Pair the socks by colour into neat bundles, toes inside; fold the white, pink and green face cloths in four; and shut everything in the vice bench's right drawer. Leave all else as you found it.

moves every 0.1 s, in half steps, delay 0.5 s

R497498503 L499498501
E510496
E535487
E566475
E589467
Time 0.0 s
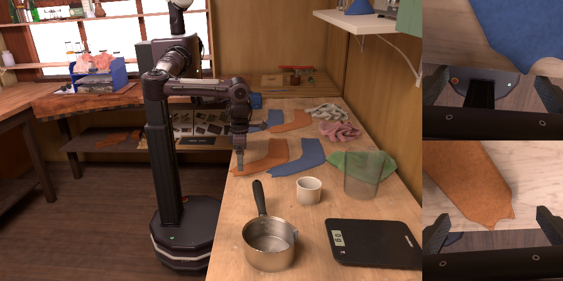C525 R519649514500600500486500401111e447567515 L522664627500600500486500401110e476636701

E592466
E574472
E544483
L499500503
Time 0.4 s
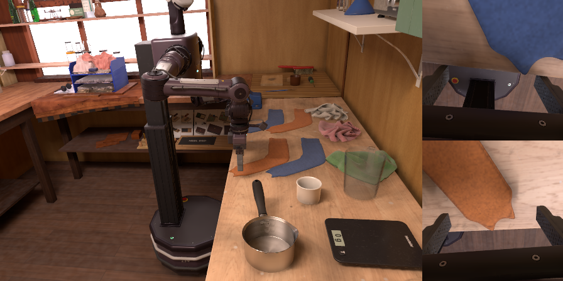C525 R518649514500600500486500401111e447567515 L522663627500600500486500401110e476636701

hold
hold
hold
hold
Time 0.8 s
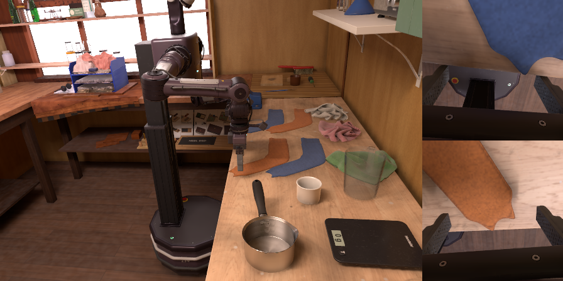C525 R518649514500600500486500401111e447567515 L522663627500600500486500401110e476636701

hold
R499494502 L499496502
R499486502e504484499 L499486502e501488498
R499470502e502468499 L499472502e501472498
R499456502e502458499 L498458501e501462498
R497448503e502456499 L497448503e505460495
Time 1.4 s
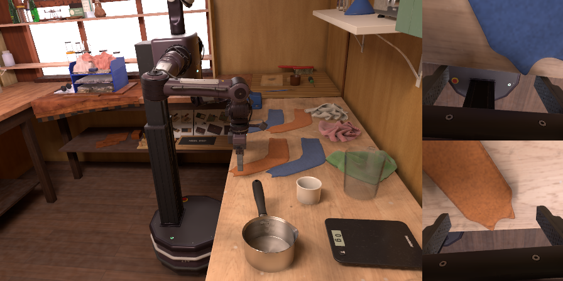C525 R518649514500600500486500401111e447567515 L522664627500600500486500401110e476636701

R499452502e502456499 L499452502e503460495
R496458501e504456499 L499458502e501460498
R498460501e502458499 L499462502e501460498
R497460503e502458499 L499462502e501460498
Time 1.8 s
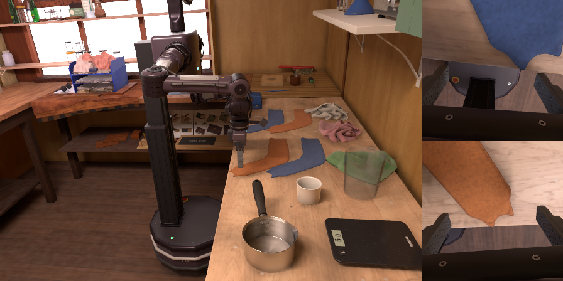C525 R519644514500600500486500401111e447564515 L522659627500600500486500401110e476634701

R499458502e502456499 L499460502e501460498
R497458503e504456499 L497458503e501460498
R499464502e504460499 L499466502e499460498
R499478502e504466499 L499480502e498466501
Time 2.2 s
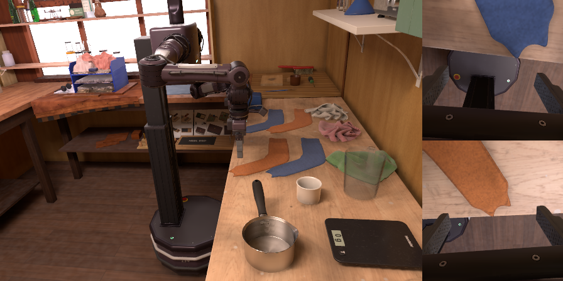C525 R518633514500600500486500401111e447553515 L522648627500600500486500401110e477622700

Re504480499
hold
hold
hold
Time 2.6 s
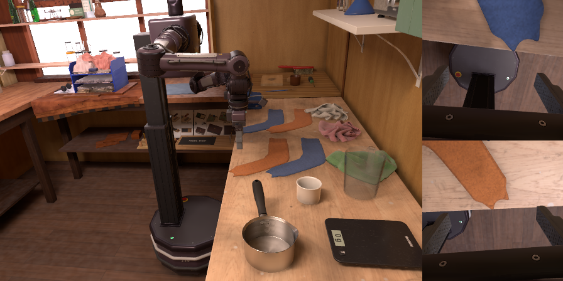C525 R518625514500600500486500401111e447544515 L522639627500600500486500401110e476613701

hold
R503496503498500494500 L505494505499500498500
R509496504497500490496 L515492510499500496494
R521500507497500482500 L532488518498500494500
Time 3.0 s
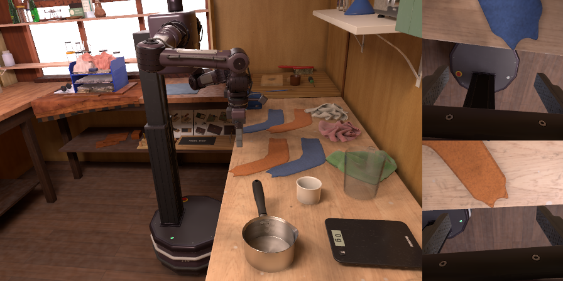C525 R519624514500600500486500401111e447542515 L522639627500600500486500401110e476611701

R532500510497500474493 L546482524498500492488
R536500510495500468500 L554480528499500490500
R539500514495500468490 L556482528499500490495
R540502518496500470500 L556482530499500490500
R541502521495500468496 L559482531497500490495
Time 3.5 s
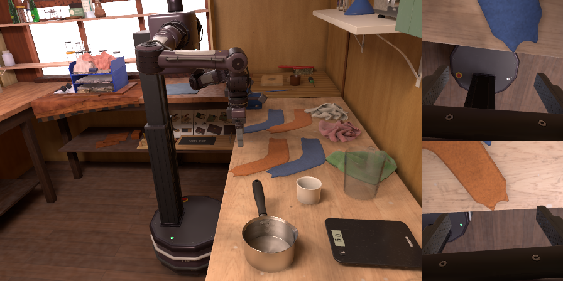C525 R520624514504600499486500401111e446544515 L523638628501600500486500401110e477611701

R543504525495500468500e471532521 L566484533497500490500
R544504529496500470496 L568484533500500492495
R545504533497500474500 L568488535500500492500
R545504535497500476496 L571490536500500492495
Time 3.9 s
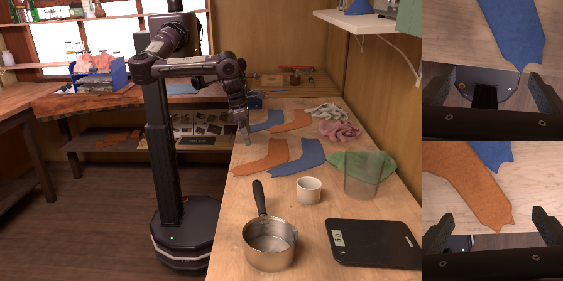C525 R528625516525597496486500401101e437554519 L535634633508600499486500401093e480611702

R544504537498500480500 L573494535500500492500
R543504542498500484497 L572496534498500494496e518498476
R542506546497502488500 L570500534498500494500e516496470
R541506551499504488496 L568502535500500494496e523494477
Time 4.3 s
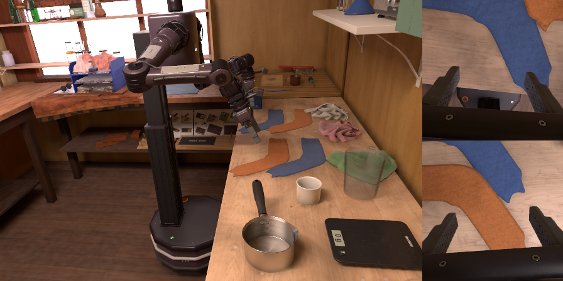C525 R538626521546588493486500401093e431561523 L550631640514599498486500401083e483611702

R543506556499506490500 L571502536
R542508561498508492497 L569504537499500496496
R543506563498510492500 L568504535498500494500
R538508566500510492497 L563504532499500496497
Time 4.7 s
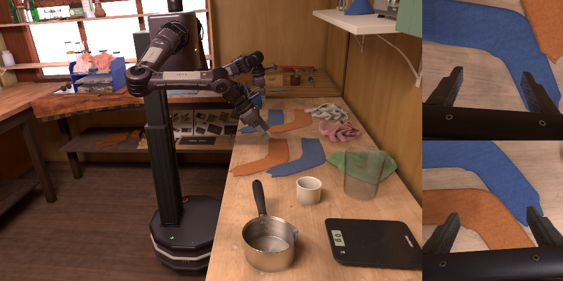C525 R550628530560580491485500401086e434564523 L568630648519598497486499401074e488610697

R536508569500512492500 L561504531499500496500
R534510569498512494497 L558506529
R532510570498514494500 L554508528501498496500
R529510571499514496497 L551508527501498496497
